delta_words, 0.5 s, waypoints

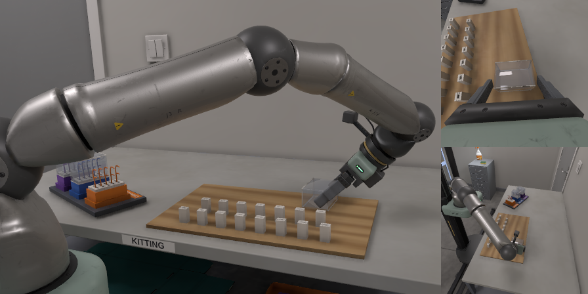R 215 323 897, -61 71 35, 48 -1 88, 96. Base. Camera 359, -1 23 97, 100 5 0

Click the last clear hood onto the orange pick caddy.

R down 3 tipaway 0 close 23 B500500500
